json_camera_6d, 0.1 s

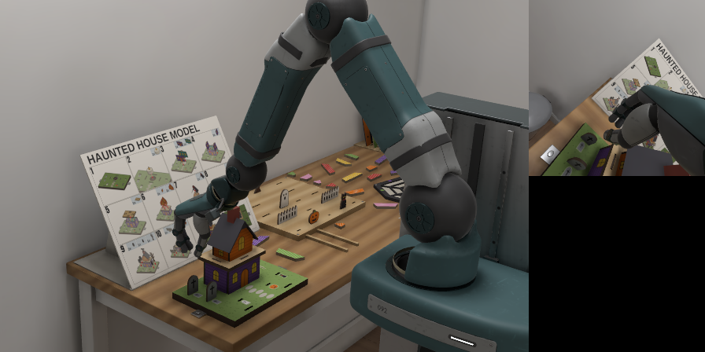R -145 145 1608, -6 89 44, -81 -30 51, 15, tips 15 32 125, 22 61 126, 4 62 126. Base. Camera 1620, 3 -94 -35
{"arm": {"position": [-0.145, 0.145, 1.608], "rotation": [-0.590, 0.328, -0.738, -0.805, -0.304, 0.509], "gripper": 0.015, "thumb": [0.015, 0.032, 0.125], "index": [0.022, 0.061, 0.126], "middle": [0.004, 0.062, 0.126]}, "base": [0.000, 0.000, 0.000]}

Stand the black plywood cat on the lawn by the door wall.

{"arm": {"position": [-0.143, 0.095, 1.590], "rotation": [-0.604, 0.309, -0.735, -0.795, -0.299, 0.527], "gripper": 0.015, "thumb": [0.015, 0.032, 0.125], "index": [0.022, 0.062, 0.126], "middle": [0.004, 0.062, 0.126]}, "base": [0.000, 0.000, 0.001]}
